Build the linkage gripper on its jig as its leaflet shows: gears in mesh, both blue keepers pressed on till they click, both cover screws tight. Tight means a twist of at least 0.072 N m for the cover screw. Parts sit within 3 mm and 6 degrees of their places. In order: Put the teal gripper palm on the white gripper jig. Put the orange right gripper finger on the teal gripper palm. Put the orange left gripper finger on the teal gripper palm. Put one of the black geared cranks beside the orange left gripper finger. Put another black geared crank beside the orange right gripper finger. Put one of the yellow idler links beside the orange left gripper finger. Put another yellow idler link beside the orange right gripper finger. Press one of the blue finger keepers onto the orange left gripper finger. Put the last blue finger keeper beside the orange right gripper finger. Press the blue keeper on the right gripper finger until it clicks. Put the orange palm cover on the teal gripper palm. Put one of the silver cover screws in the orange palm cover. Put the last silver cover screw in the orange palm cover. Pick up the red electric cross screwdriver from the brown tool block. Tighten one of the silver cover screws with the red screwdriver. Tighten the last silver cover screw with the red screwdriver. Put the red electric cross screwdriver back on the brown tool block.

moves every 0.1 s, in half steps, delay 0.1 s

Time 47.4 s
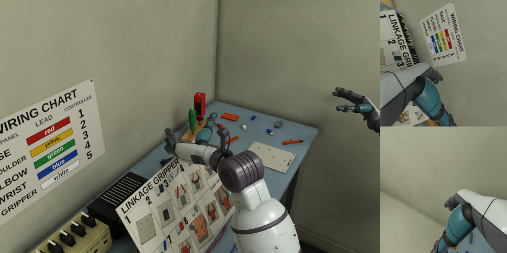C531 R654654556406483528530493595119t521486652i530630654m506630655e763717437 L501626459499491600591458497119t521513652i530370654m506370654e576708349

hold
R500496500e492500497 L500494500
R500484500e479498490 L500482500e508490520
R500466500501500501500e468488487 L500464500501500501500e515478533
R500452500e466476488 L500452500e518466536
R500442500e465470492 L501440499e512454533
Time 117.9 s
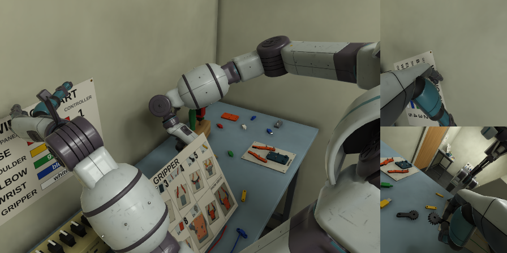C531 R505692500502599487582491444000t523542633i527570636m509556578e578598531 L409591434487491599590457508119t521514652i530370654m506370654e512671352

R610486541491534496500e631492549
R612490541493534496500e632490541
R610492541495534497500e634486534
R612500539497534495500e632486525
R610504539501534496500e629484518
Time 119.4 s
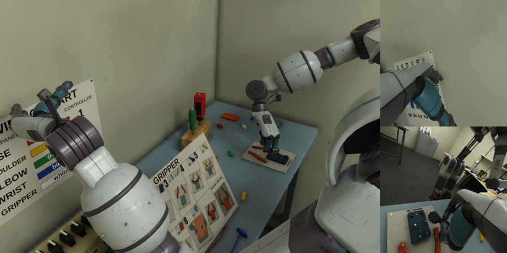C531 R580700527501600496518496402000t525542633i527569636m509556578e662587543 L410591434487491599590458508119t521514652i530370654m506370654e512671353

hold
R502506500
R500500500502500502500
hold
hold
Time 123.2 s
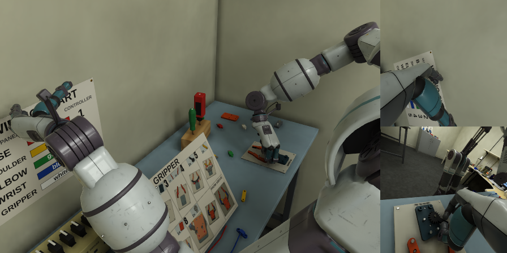C531 R582710528504600499519499402001t524541634i527570636m509556578e658591544 L409591434487491599590457508119t521514652i530370654m506370654e512671353

R500500500t500498500i500502500
Rt500498500
Rt500497500i499503500
Rt500499500i499504500m500499504
Rt500501500m500500507
Rt500502500m500500507
Rt500502500m500500508
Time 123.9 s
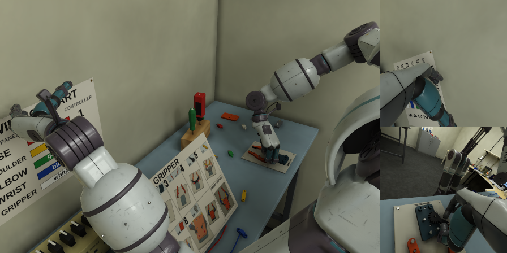C531 R582710528503600499519499402006t524539633i526575636m509555583e658591544 L409591434487491599590457508119t521514652i530370654m506370654e512671353

Rm500500507
R500498500m500499506
R500496500
R500488500
R500480500
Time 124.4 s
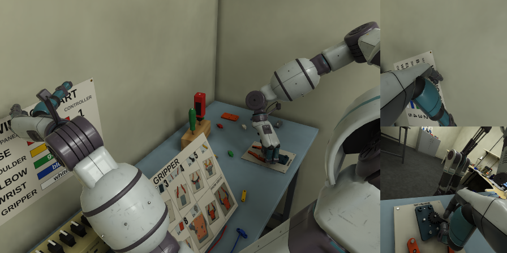C531 R582710528504600499519499402004t525541633i526575636m509554592e658591544 L409591434487491599590457508119t521514652i530370654m506370654e512671353

R500474500
R500472500
R500478500
hold
R500498500500500500500
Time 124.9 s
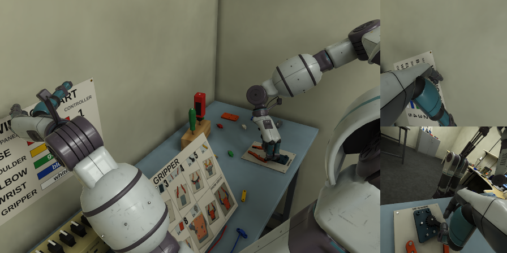C531 R582704528503600500519499402004t524541633i526575636m509554592e661589543 L409591434487491599590458508119t521514652i530370654m506370654e512671353

hold
hold
R494488499500504500500t500497500i500503500
R488478500500508498500t499494500i499507500
R476476499500518498500t499493500
R467482499499528496500t500495500
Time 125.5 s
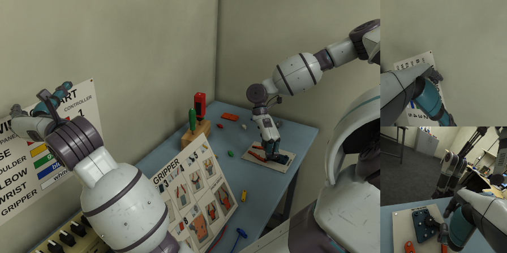C531 R581701528504600500516499401008t524538633i526578636m509554592e661588543 L409591434487491599590458508119t521514652i530370654m506370654e512671353

R459488502499534494500t500498500e483496505
R453490503499536494500
R451494500499538494500
R453496501499540494500
R453498501499540494500
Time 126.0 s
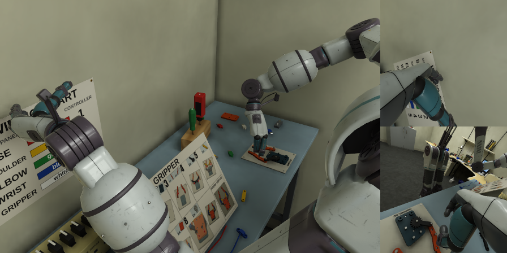C531 R571698528509600498488499401014t524534633i526582636m509554592e658588544 L409591434487491599590457508119t521514652i530370654m506370654e512671353

R453498501497540495500
R453500503497538495500
R453500503497538495500
R453500503497538495500e489500502
R454500503496540497500e489498502
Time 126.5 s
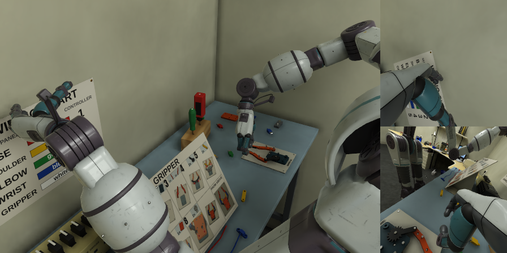C531 R559698528514599492455499411014t524534633i526582636m509554592e654590545 L409591434487491599590457508119t521514652i530370654m506370654e512671353

R454502503496540497500
R455502501496540497500
R455504499495538497500
R455504501495538497500
R454504503496540499500
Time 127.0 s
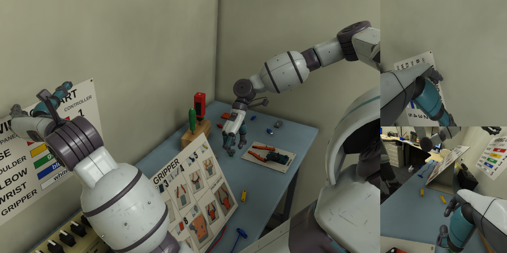C531 R547698528514598483427499432014t524534633i526582636m509554592e650590545 L409591434487491599590457508119t521514652i530370654m506370654e512671353

R454506503496540499500
R454506503494540499500e489500502
R455506501494538499500e487498502
R454508503496538499500e489498502
R457508501496538501500e489500502
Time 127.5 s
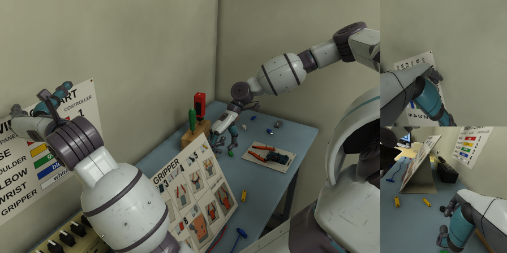C531 R535699528510596474408498460014t524534633i526582636m509554592e647591545 L409591434487491599590457508119t521514652i530370654m506370654e512671353

R457514499494540501500
R457514499494540501500
R459516500496536501500
R467520501496530501500
R478524500498520502500
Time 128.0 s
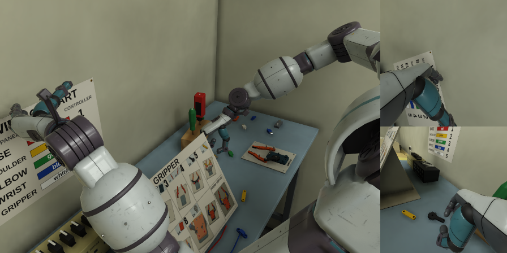C531 R523702528500594467400498493014t524534633i526582636m509554592e643591546 L409591434487491599590458508119t521514652i530370654m506370654e512671353

R488524500500512502500
R496516499
hold
hold
hold
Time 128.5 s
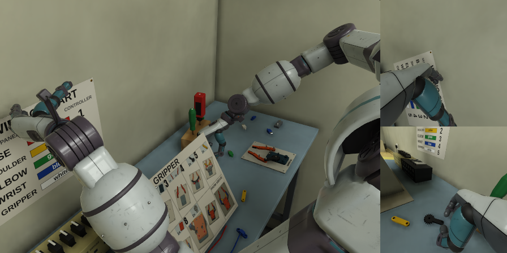C531 R520707528496594466400497504014t524534633i526582636m509554592e640593546 L409591434487491599590457508119t521514652i530370654m506370654e512671353

hold
R495508495
R490514490500502500500
R485520485
R483522482
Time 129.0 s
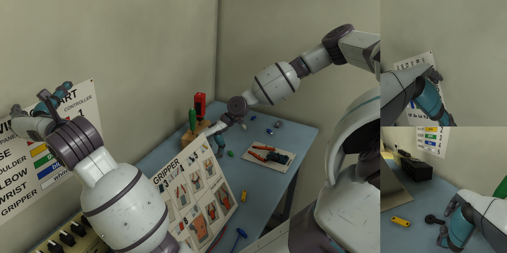C531 R519708526496594466400497504014t524534633i526582636m509554592e639593546 L409591434487491599590457508119t521514652i530370654m506370654e512671353

R488522481
R495522485e484506499
R498516489e488504498
R501514496e494506499
R500510500e498508498
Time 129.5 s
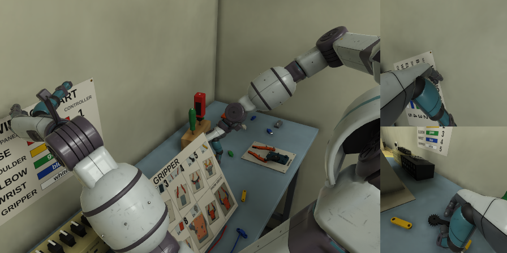C531 R516713523496594466400497504014t524534633i526582636m509554592e634595545 L409591434487491599590458508119t521514652i530370654m506370654e512671353

R502510500e498508500
R500504500e500502500
Re500504500
hold
hold
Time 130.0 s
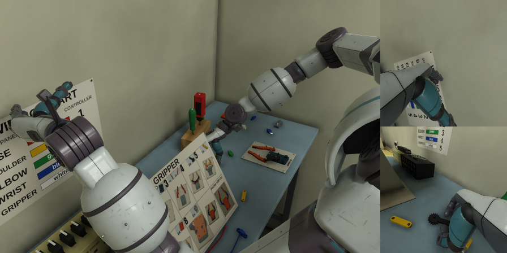C531 R516714523496594466400498504014t524534633i526582636m509554592e634596545 L409591434487491599590457508119t521514652i530370654m506370654e512671353

R500506500t500499501
R500510500
Ri500501499
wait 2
Rt499498502
R500508498t499500502i500499501
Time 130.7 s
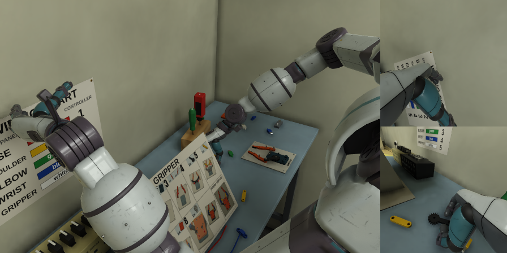C531 R516715523497594466400498504014t525534632i526583635m509554592e633596545 L409591434487491599590457508119t521514652i530370654m506370654e512671353

R500502498t499504501i500496500
R500496498i500495500
Ri501495500
Rt500502500i501495500
Ri501495500
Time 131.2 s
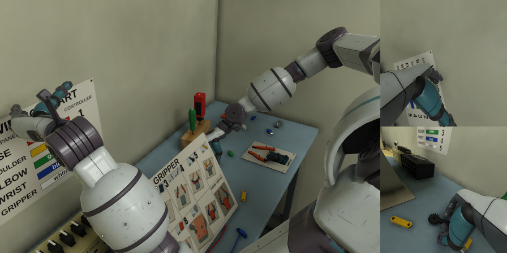C531 R516714523496594466400498504008t524538633i526578635m509554592e634596545 L409591434487491599590458508119t521514652i530370654m506370654e512671353

Rt500502500i500495500
Rt500503500i500495500
Rt500504500i500495500
Rt500504500i501495500
Rt500504500i501495500
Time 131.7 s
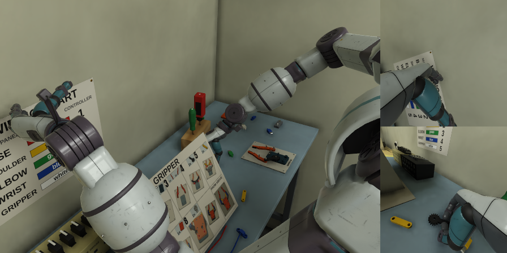C531 R516714523496594466400497504000t524541633i527570635m509554592e634596545 L409591434487491599590458508119t521514652i530370654m506370654e512671353

Rt500500499i500499499
Rt500503498i500498498m500500498
Rm500500496
Rt501505498i501496498
Ri501495498m500500496
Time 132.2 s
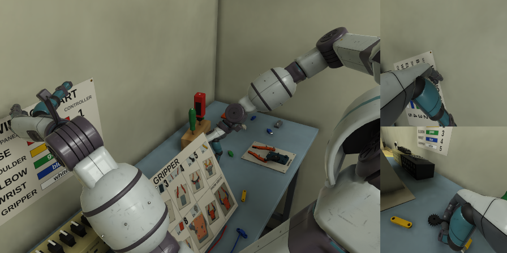C531 R516714523496594466400497504000t524542633i527570635m509554590e634596545 L409591434487491599590458508119t521514652i530370654m506370654e512671353

Rt501505498m500500496
Rt500503499i500496499m500500496
R500496500i500497499m500500496
R500492500m500501497
R502480500m500501499
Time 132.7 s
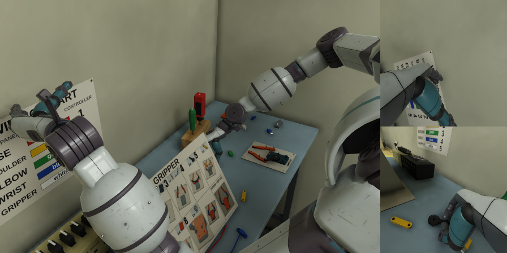C531 R516713523496594466400497504000t524542633i527569636m509554584e634596545 L409591434487491599590457508119t521514652i530370654m506370654e512671353

R506470501t501503499
R521456506500498500500e528468504
R540452512e549468502
R569454520500494500500e576474499
R593468525498492498500t501504499i501496498
